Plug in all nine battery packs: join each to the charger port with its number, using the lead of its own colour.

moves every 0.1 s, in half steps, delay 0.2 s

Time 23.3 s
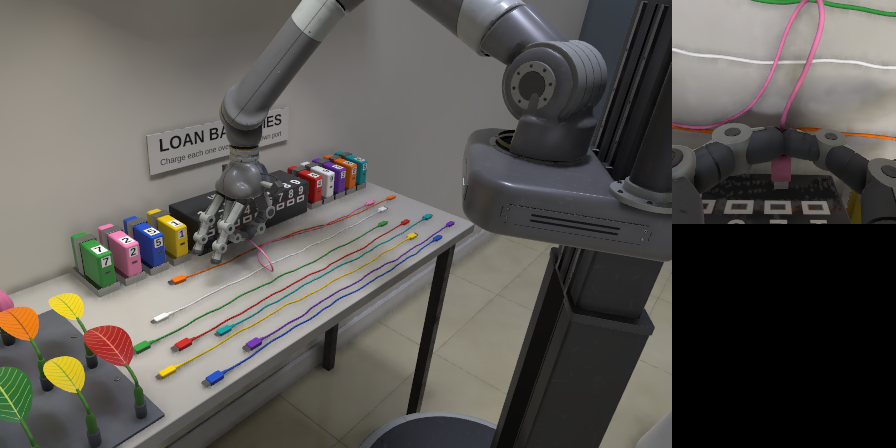C528 R459641495503600492436495423000t500488659i530603672m500506661r470603672e522498511

Ri500498501m500469475r500498501
hold
Rt500521484i500498501m500468473r500498501
R496500502i500498502m500467472r500498502
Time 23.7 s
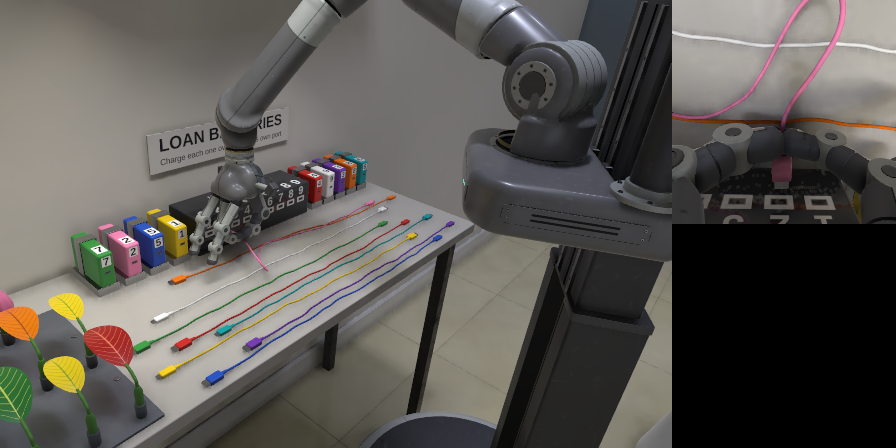C528 R458641496502600492436495423000t500489659i530601673m500507662r470601673e522499511

R494500506
R492500510t500522483i500498501m500466471r500498501
R492500510i500498501r500498501
R492500506t500523483i500498501m500465470r500498501
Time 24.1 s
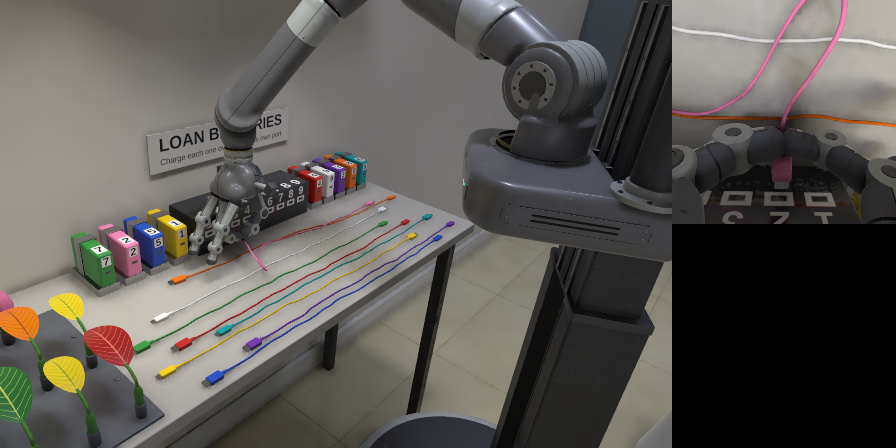C528 R457642497502600492436495423000t500489659i530599674m500507662r470599674e522500511

R492500506t500523482i500498501m500465469r500498501
R490500506500498502500m500464468
R488498506500496502500t500524481i500498501r500498501
R486498509502494500500m500463467
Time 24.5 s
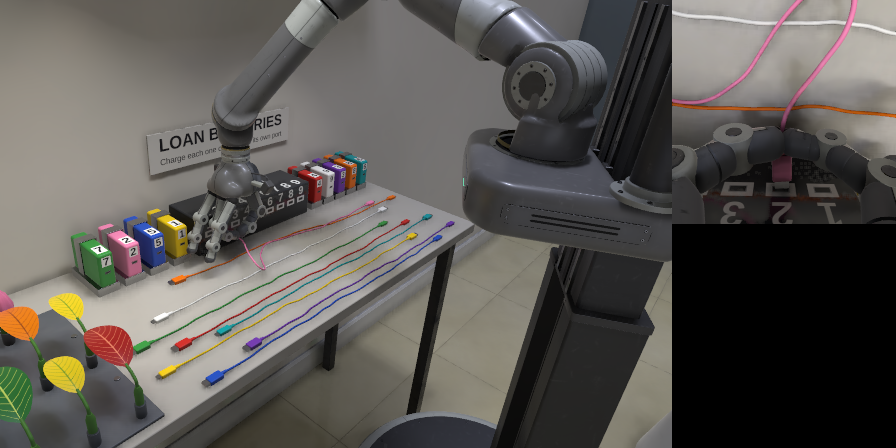C528 R455642498502600492437495423000t500489659i530597675m500507662r470597675e521501512

R484496509502492500500i500498501r500498501
R484496509500494500500t500523482i500499500m500464469r500499500
R486496511t500522484m500467472
Rt500520485i500502499m500469475r500502499
